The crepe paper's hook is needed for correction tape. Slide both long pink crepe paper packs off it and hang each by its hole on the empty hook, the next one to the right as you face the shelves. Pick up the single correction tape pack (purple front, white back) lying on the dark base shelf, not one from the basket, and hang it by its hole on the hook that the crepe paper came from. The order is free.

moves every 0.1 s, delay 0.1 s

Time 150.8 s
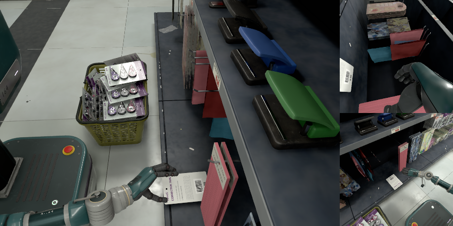C545 R501681351582557505529452583068t515504625i520587626m505587625r488588622l473588610e378655305

R498519511512507508500i501500500
R498521512512507508500t500506500i500499500m500499500
R499523512512507508500t500499500i500501500m500501500e501504515
R499525512512507507500t500499500i499500500m501500500e504503512
R499528511512506507500t500499499i500502500m500501500l499503499e503504515
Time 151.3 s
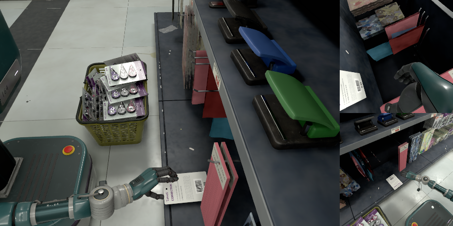C545 R499692357573568509547440565061t515508625i521584626m504585625r488587622l473588610e377658315

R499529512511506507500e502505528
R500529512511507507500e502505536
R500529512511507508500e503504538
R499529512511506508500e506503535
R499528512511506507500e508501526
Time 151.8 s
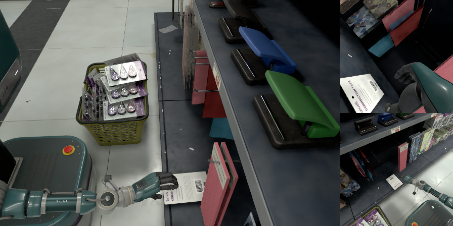C545 R499708364565574516562436545064t515507624i521586626m504586625r488587622l473589609e378660329

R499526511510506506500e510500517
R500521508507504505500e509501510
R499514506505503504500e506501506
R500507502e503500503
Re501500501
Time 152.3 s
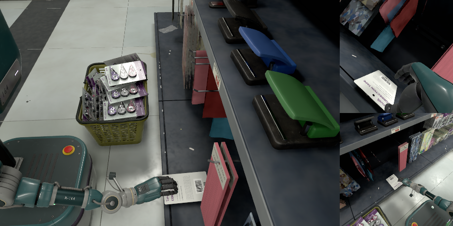C545 R498720369559578523572437529064t515507624i521586626m504586625r488587622l473589609e382661339

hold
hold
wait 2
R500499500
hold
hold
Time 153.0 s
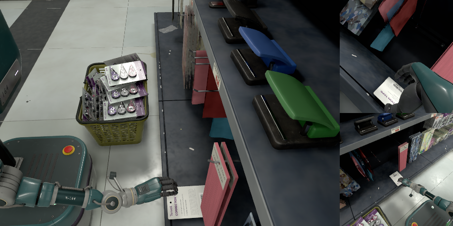C545 R499721369558578523572437528064t515507624i521586626m504586625r488587622l473589609e382661339

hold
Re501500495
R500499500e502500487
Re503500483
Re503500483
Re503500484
